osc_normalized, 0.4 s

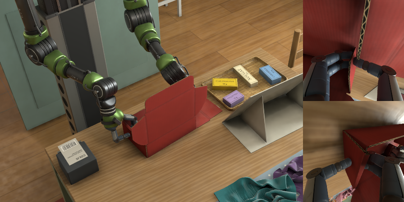R 486 -69 41, 29 48 -83, -18 87 45, 9, tips 0 -12 126, 12 14 130, -12 14 130. L 533 164 26, 17 -19 -97, -4 98 -20, 0, tips 0 6 126, 12 -8 130, -12 -7 129. Base. Camera 1532 -591 1293, -63 38 -68, 57 82 -7

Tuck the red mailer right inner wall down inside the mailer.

[-0.007, 0.003, 0.020, 0.191, 0.012, 0.082, 1.00, 0.000, 0.022, -0.019, 0.000, -0.015, -0.010, 0.000, -0.010, -0.002, 0.000, 0.000, 0.000, 0.000, 0.000, 0.000, 1.00, 0.000, 0.000, 0.000, 0.000, 0.000, 0.000, 0.000, 0.000, 0.000, 0.000, 0.000, 0.000]
